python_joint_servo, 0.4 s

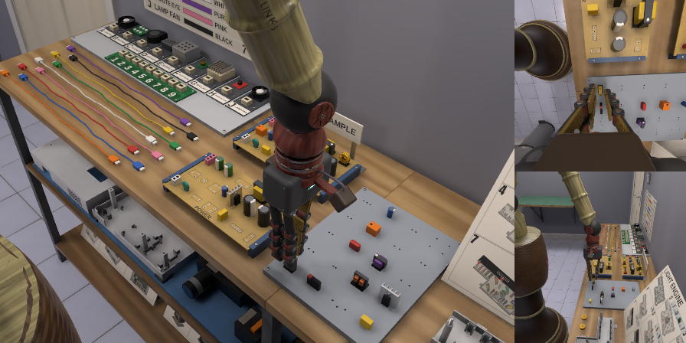R joints 23 20 40 95 0 24 -107, 497 -192 49, 0 0 -100, 99 -11 0, 18. Torso joints 261. Camera 45 -475 668, 60 46 -65, 62 -78 1
arm.servo_j([0.394, 0.343, 0.703, 1.664, 0.007, 0.427, -1.864])
arm.gripper.move(0.018)
torso.move(0.261)

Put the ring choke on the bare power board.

arm.servo_j([0.392, 0.355, 0.707, 1.657, 0.007, 0.419, -1.863])
